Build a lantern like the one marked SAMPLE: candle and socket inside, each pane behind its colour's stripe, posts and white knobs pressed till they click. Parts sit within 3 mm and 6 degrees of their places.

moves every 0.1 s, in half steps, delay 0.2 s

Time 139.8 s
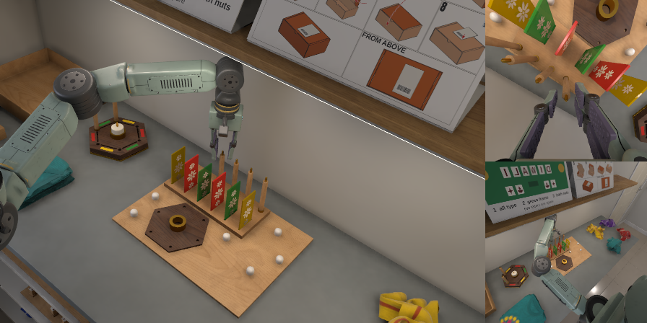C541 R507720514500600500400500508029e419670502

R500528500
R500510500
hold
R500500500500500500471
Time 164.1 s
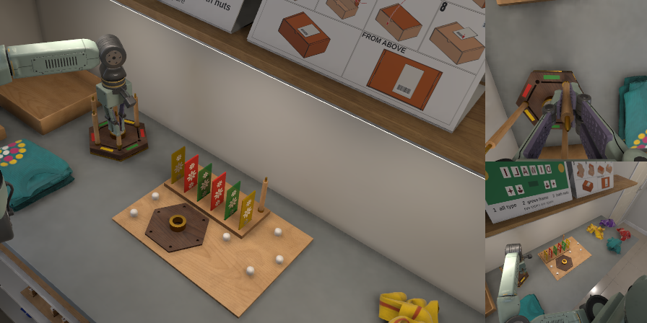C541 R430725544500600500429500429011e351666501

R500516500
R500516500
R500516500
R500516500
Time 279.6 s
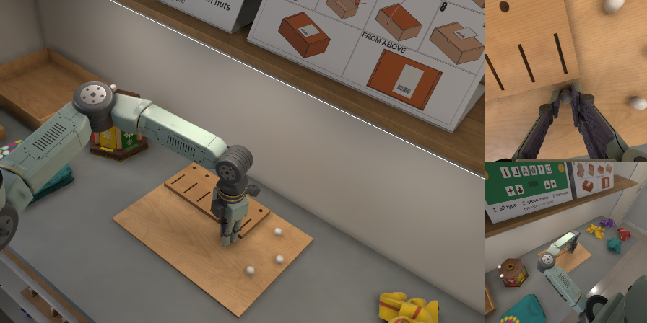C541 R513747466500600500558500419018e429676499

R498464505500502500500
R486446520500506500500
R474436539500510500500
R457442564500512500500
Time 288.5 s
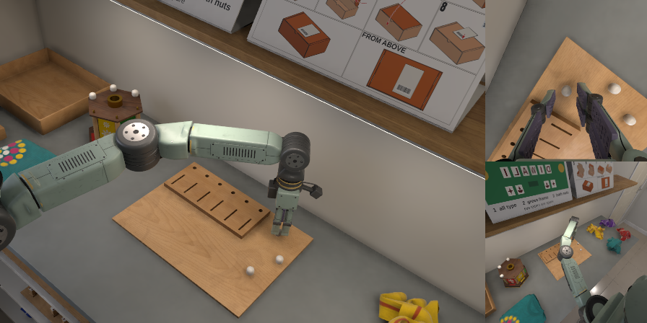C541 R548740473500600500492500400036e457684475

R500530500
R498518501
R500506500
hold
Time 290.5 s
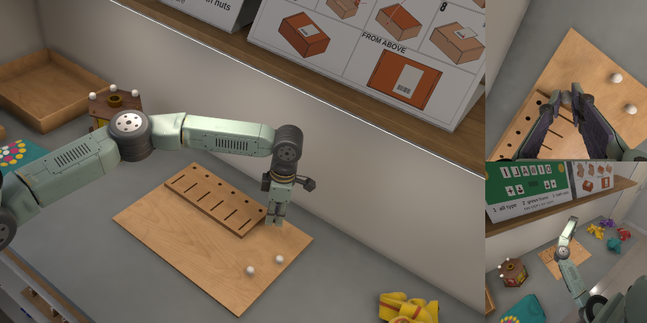C541 R542735476501600501492501400017e453681481

R404474558e413490567
R403478556
R403478556
R401476556
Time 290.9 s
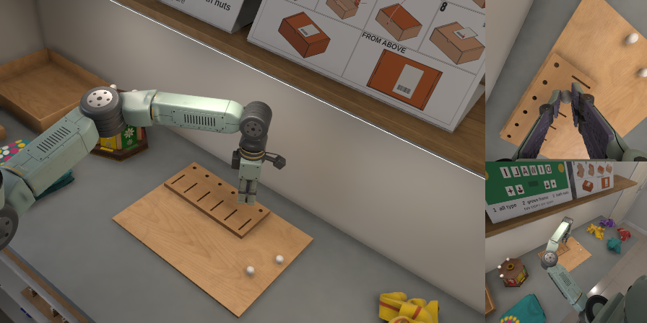C541 R522728487501600501492501400017e434677496

R402476558
R402476558
R403478556
R405478555
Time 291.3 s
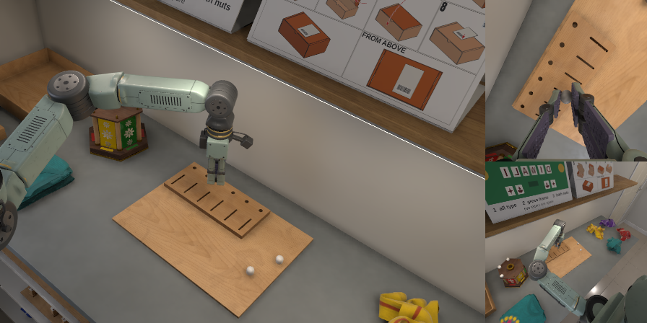C541 R501723499501600500492501400017e414674505

R404476558
R402476558
R402476558
R404476558
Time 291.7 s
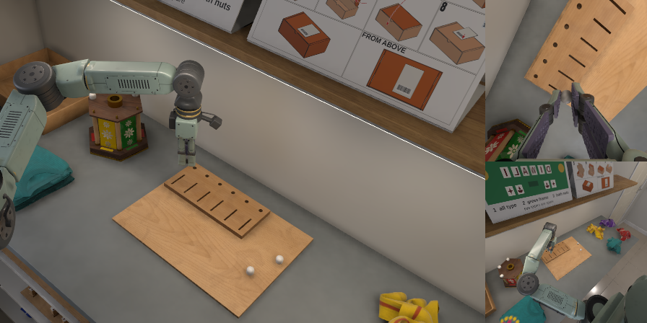C541 R481718511501600500492500400017e394672509

R403476556
R403476556
R403476556
R405476555
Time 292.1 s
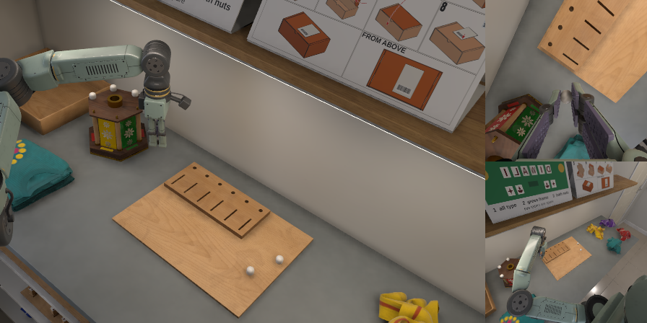C541 R460713523501600500492500400017e375671509

R402476558
R404478558e437480473
R403478556e440472468
R403476556
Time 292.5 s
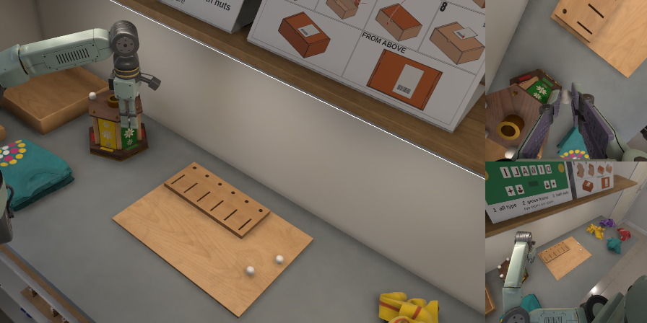C541 R440708534501600500492500400017e359671505

R407478554
R421492547
R442508533
R466522518
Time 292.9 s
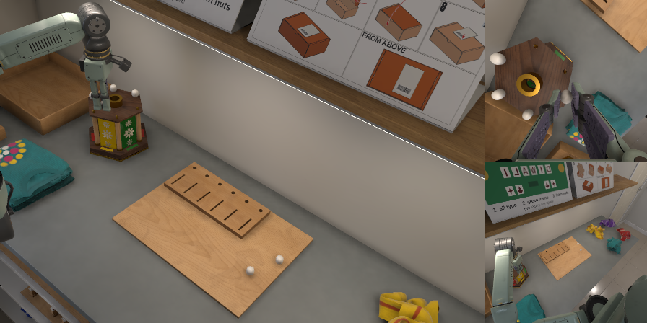C541 R420704546501600500492500400017e347667499

R484528510
R497522503
hold
hold
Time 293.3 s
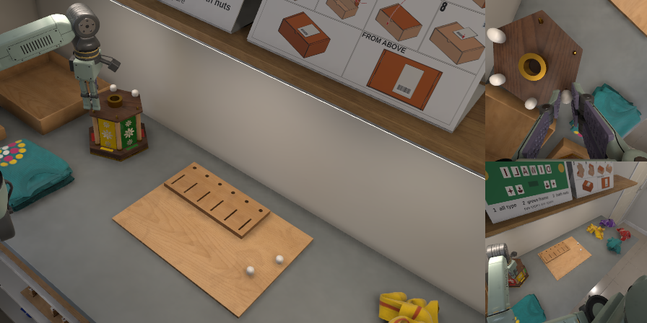C541 R413708549500600500492500400017e343670498

hold
R500504500
R500508500
R500512500
R500512500
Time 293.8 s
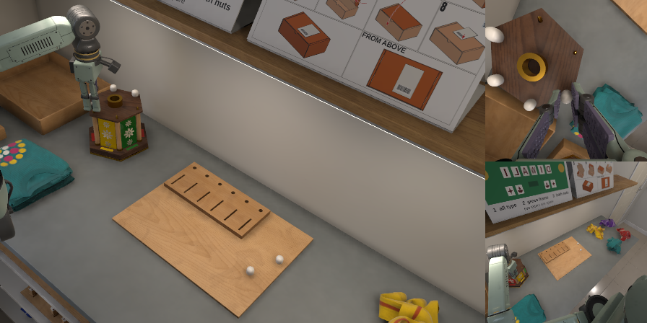C541 R413709549500600500492500400017e342670498

R500512500
R500514500
R502518499
R502516499
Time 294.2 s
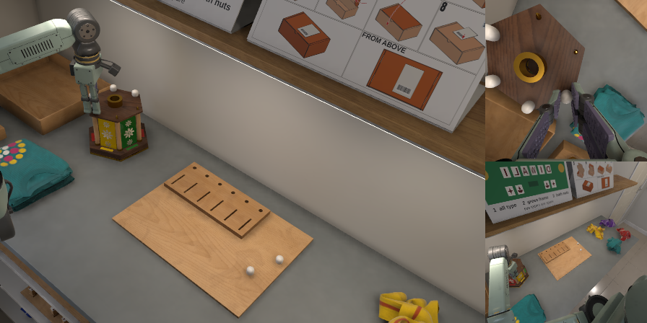C541 R413711549500600500492500400017e342671498

R503516501
R503518501
hold
R503518501
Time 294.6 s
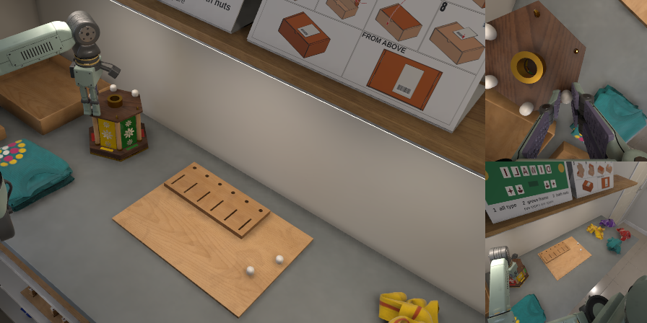C541 R413713549500600501492501400017e341672498

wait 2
R503508501
R504502501498500501512
R504500501
hold
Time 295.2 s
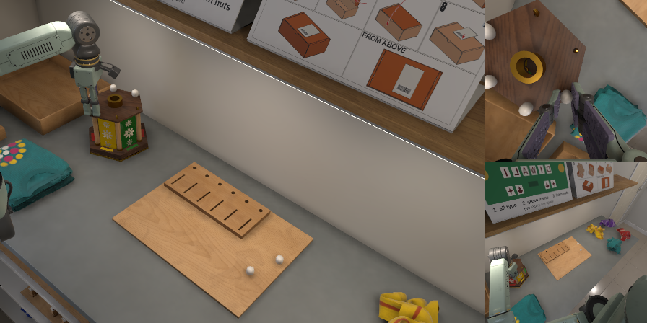C541 R413713549500600500492500400018e341672498

hold
R500496500
R500482500
R499466498
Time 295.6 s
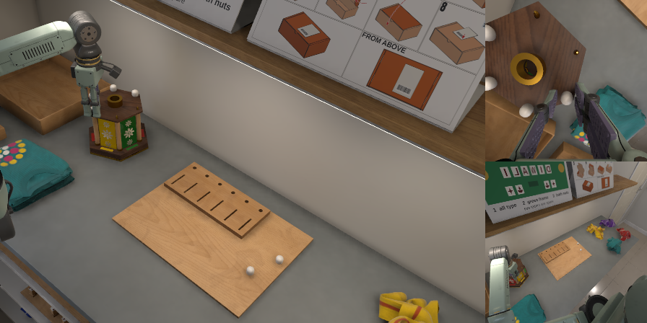C541 R413713549500600500492500400030e342672498

R506456492
R517460483500500500506
R540478464
R559500445
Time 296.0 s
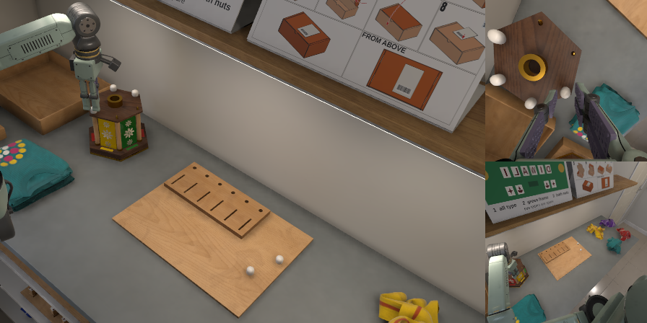C541 R414706548500600500492500400030e343669498

R571518432
R576526426
R581528423
R582528420
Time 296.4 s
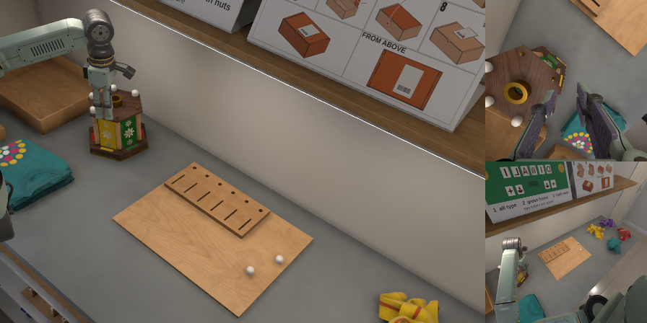C541 R427706537500600500492500400036e347667499

R581526423
R580526425
R581526423
R581526423
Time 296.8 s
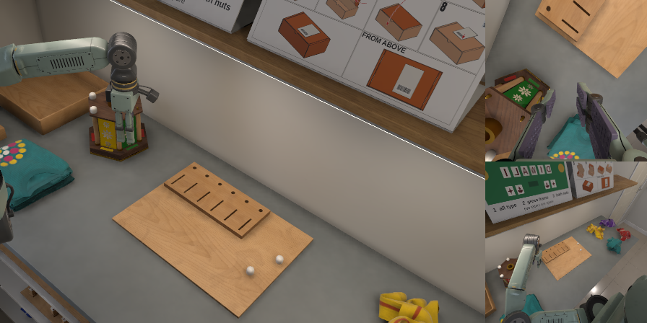C541 R444712520499600500492500400036e356666503

R582526420
R579528423
R580528425
R580526425
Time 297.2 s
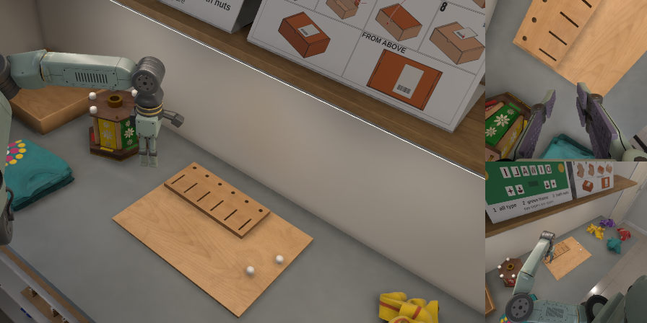C541 R461718504499600500492500400036e370665506

R581526423
R579526423
R583526422
R581526424
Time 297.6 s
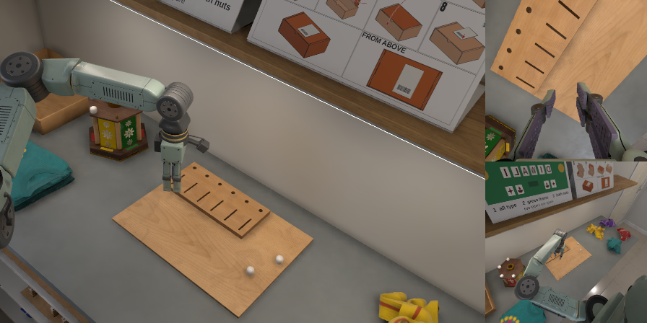C541 R478723487499600500492500400036e388665507

R580526425
R580526421
R581526423
R581526423
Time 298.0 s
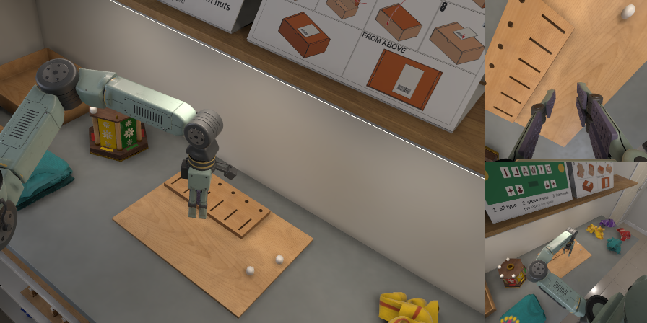C541 R496729471499600500492500400036e409666504

R581528423
R580526425
R576526428
R573524432
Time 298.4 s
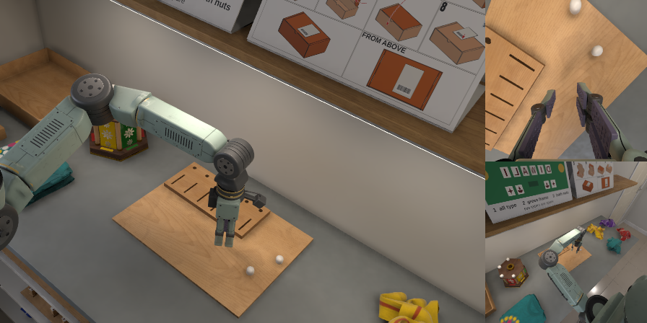C541 R513735454499600500492500400036e430669496

R557520446
R538512463
R518506485
hold
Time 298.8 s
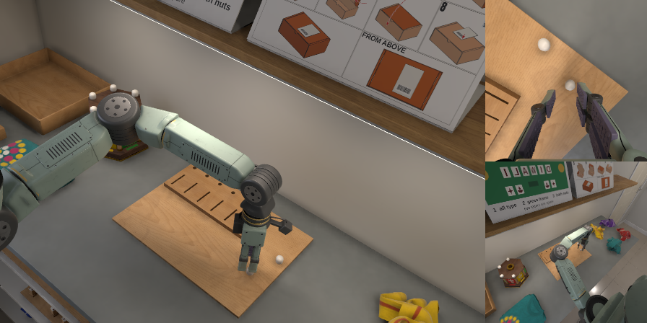C541 R527739441499600500492500400036e447673484

hold
hold
R500512500
R499526498
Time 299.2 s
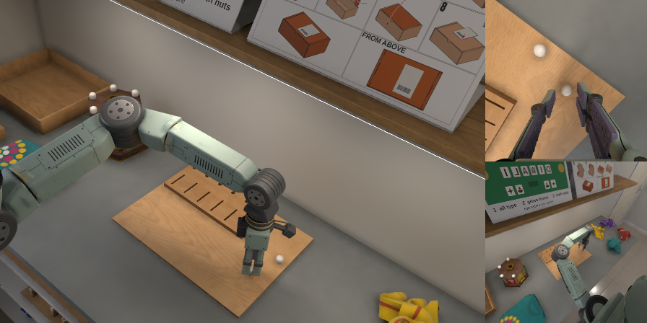C541 R528740440500600500492500400036e449674483

R499532498
R500530500
R500520500
hold
